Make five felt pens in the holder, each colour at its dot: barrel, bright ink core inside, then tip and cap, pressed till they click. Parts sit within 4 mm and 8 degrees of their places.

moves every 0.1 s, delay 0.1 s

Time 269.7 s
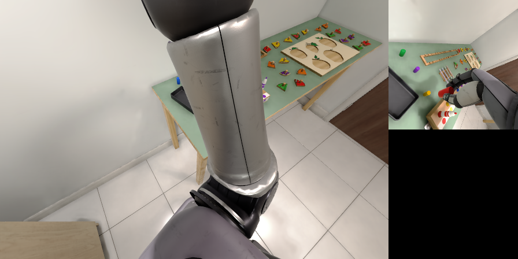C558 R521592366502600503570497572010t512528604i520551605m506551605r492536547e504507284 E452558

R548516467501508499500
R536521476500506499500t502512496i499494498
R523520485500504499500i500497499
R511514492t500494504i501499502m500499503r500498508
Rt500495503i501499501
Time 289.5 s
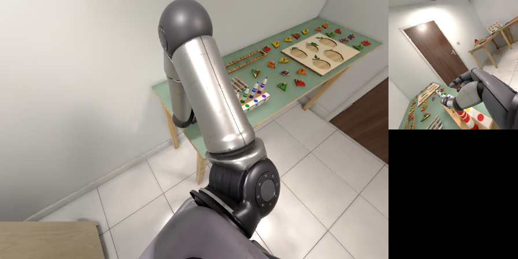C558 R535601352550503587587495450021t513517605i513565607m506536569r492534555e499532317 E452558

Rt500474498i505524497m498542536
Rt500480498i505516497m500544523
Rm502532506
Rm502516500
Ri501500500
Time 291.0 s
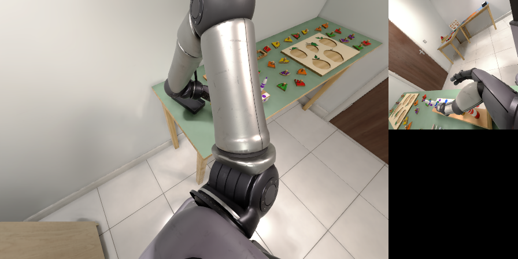C558 R536594352581516557549537421055t513507604i520574605m505574605r492534555e516522314 E452558

R500496505514535531500t500504500i500495500m500495500e543497501
R500497505514534531500t500504500i500495500m500495500e545498499
R501497505514535531500t500504500i500495500m500495500e546500498
R502498504514535531500t500504500i500495500m500495500e540498493
R502498503514535530500t500504500i500495500m500495500e530493488
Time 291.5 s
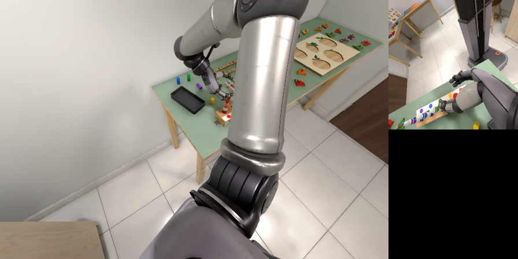C558 R536594353586546520486561422041t513513605i520567605m505567605r492534555e533520313 E452558

R502498503514534530500t500504500i500495500m500495500e520489483
R502498503514534530500t500504500i500495500m500495500e515486480
R503499503515535531500t500504500i500495500m500495500e511485478
R504500503515535531500t500504500i500495500m500495500e503484478
R505501503514535531500t500504500i500495500m500495500e496484479
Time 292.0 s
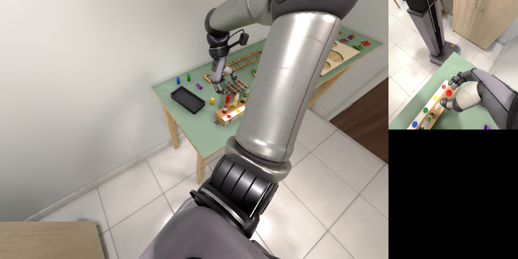C558 R536595354562578495429554455028t513518605i520559605m505559605r492534555e539515305 E452558

R505501502514535531500t500504500i500495500m500495500e491485482
R504502502514535531500t500504500i500495500m500495500e492488484
R505503502515535530500t500505500i500494500m500495500e494491487
R505504501514534530500t500505500i500494500m500495500e498494490
R505505501514533528500t500505500i500494500m500495500e500496493
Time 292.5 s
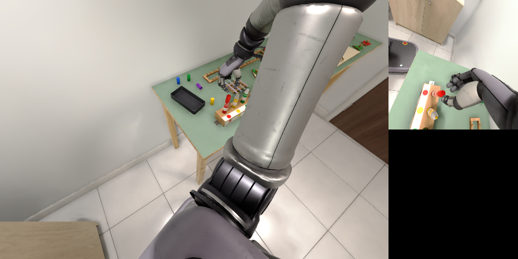C558 R537597354520598492402521506013t513525605i520551606m505551605r492534555e536510299 E452558

R503506500511527523500t500505500m500496500e502499497
R502506501509521517500t500505500e503500500
R501505500505512510500t500504499i500497499m500497499e503501501
R500503500503506505500t501513496i499494498m500494497r500500498e502501501
Rt500501500i500501500m500501500r500501500
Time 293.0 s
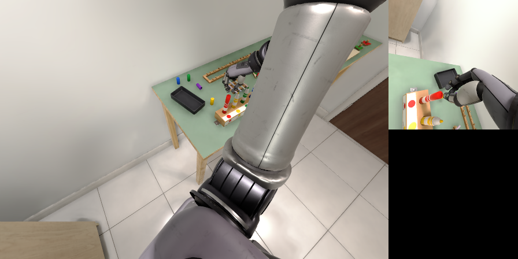C558 R538599355496600502406496533000t513533604i520544605m505545604r492534555e537510298 E452558

Rt499498501m500502501r500500501
Rr500500501
hold
hold
hold
R498499499
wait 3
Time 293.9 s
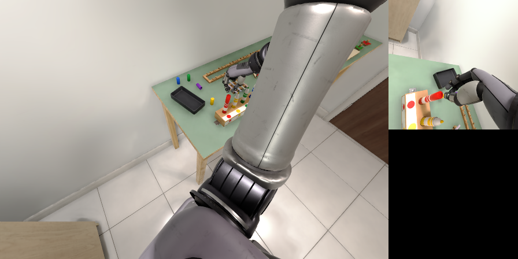C558 R537599355495600502406495534003t512532604i520547605m505547605r492534556e537510298 E452558

hold
R499505500
R498510500e498505509
R498514500e496506513
R499515500e494507513
R499513499e495507512
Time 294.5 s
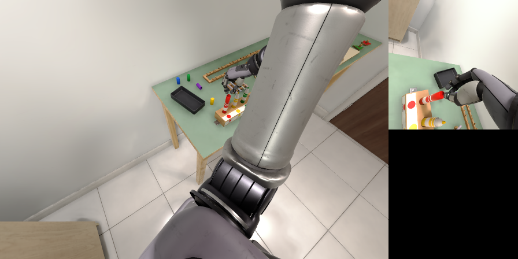C558 R537603355495600502406495534003t512532604i520547605m505547605r492534556e536511301 E452558

R500511499e495507511
R500510499e494506511
R500512499e495507511
R500516500e496508513
R500519500499500500500m500501501e497510513
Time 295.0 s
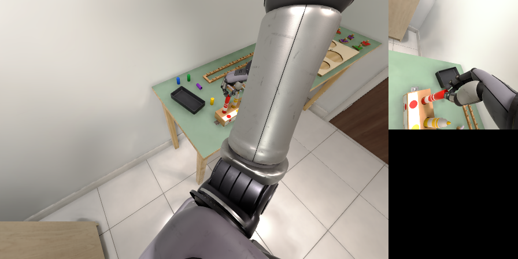C558 R537606356495600503406495534003t512531604i520547605m505547604r492534556e533513305 E452558

Rt501500500e499509511
R499518500t502498501
Rm500503503
Rt503501500i499497499m500501501
Rt503503500i499496499m500500501r500500498
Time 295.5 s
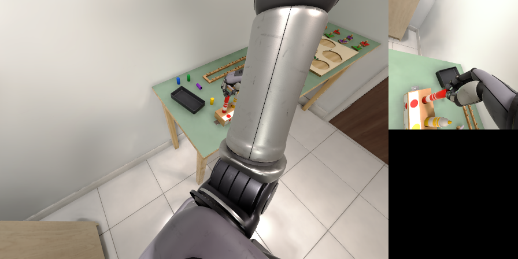C558 R537606357495600504406494534000t510535603i520548605m505545603r492534556e532514307 E452558

hold
Rm500500501r500500498
Rr500500498
R499512501e500504506
R499502501e490502505
R499492501t503500500i500497499m500501501e481500503
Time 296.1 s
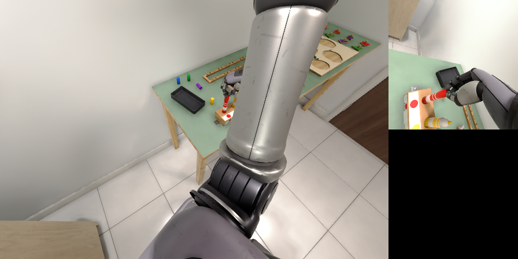C558 R537606356495600503406495534000t510536603i520548606m505546603r492534552e531514307 E452558

R499482501499501500500t502493501i500504499m500507501r500500501e475499500
R497475503499508500500t502485502i501511500m500513502r500500503e473496496
R494475507499518500500t500483501i500514500m500514501e472494491
R490483512499529500500e472494490
R488493518499538499500t500494500e470497491
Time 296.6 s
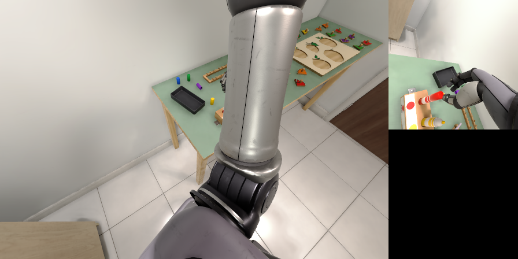C558 R537599357496600502410495544024t513521604i520558605m505559605r492534555e520513304 E452558

R486501522499542499500e466500492
R485507523499544499500e464504495
R485512524499544499500e462509498
R485517524499545499500e461513500
R485524525499545499500e460519504
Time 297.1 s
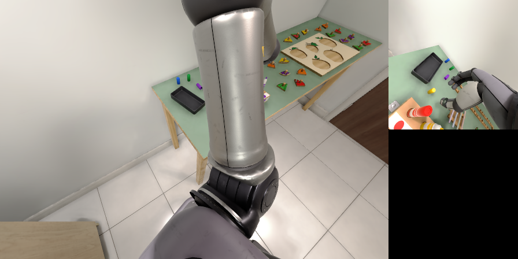C558 R531601366498600501450498586031t512517604i520561605m505561605r492534555e505514302 E452558

R485532524499545499500e461524508
R486540521499542499500e464530514
R488549517499537499500e469535519
R492549512500528500500e474536520
R495543506500517500500
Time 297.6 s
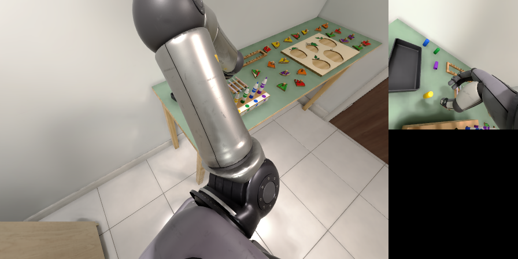C558 R526616375500600500506500600031t512517604i520561605m505561605r492534555e492526307 E452558

R498529502
R499515500
hold
hold
hold
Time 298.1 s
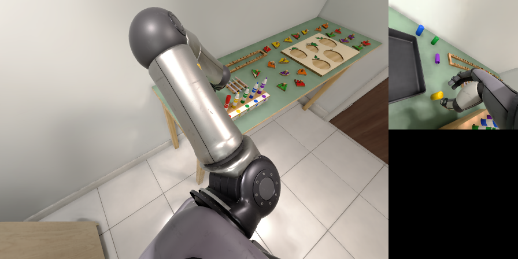C558 R525626376500600500516500599031t512517604i520561605m505561605r492534555e488532310 E452558

hold
hold
R500499499
R501499499
hold
hold
R500499499
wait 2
R500507499
R500515499500501500500t500503500i500498500m500497500
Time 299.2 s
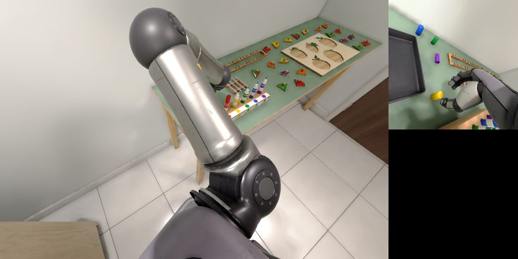C558 R526626376500600500516500599031t512517604i520561605m505561605r492534555e488533311 E452558

R500522499t500505499i500499500m500498499
R500522499t500502500i500498500m500498500
R500520499t500505499m500498500
R500516499t500499500m500499500
R500511499t500504500i500498500m500498500
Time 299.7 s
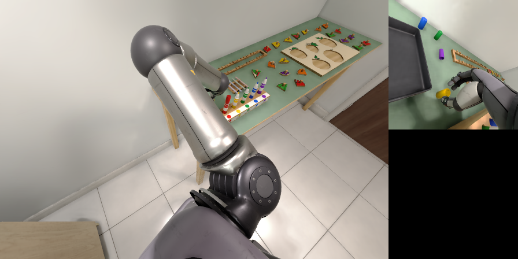C558 R526634376500600500517500599023t513522604i520558605m505558605r492534555e485541314 E452558

Rt500498500i500500501m501500500
hold
Rt500502500i500497500m500497500
Ri500493499m500496500
Rm500496500
